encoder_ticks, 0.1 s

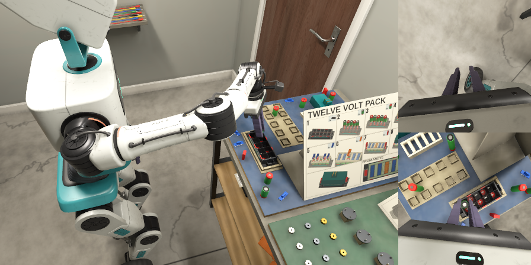R joints 102 11 -112 67 91 -78 96, 608 -109 922, 23 -19 -96, -65 -76 0, 21. L joints 0 37 -76 57 -159 23 -87, 110 330 369, 0 1 -100, 57 -82 -1, 30. Torso joints 347. Base. Camera 181 -690 1672, 20 64 -74, 95 -30 0
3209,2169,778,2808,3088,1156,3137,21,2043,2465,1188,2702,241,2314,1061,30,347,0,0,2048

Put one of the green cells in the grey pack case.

3209,2169,778,2808,3088,1156,3137,36,2043,2465,1187,2702,241,2314,1061,30,347,0,0,2048
